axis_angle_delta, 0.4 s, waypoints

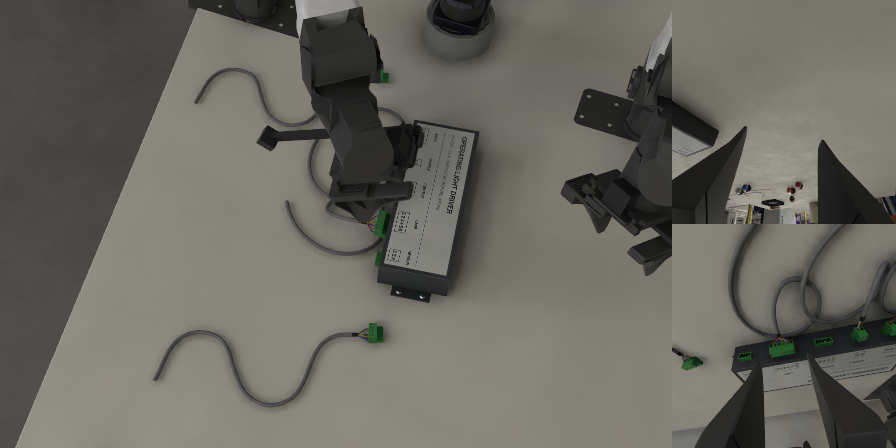R 375 -7 69, -8 41 -91, -99 -17 1, 48. L 351 312 118, 36 -13 -92, 53 85 8, 75. Camera 1117 237 1188, -52 -20 -83, -37 93 1

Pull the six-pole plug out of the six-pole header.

right position: -0.2 1.4 -3.5; rotation: -0.91 -0.02 -0.41 1.4; gripper: 4.8
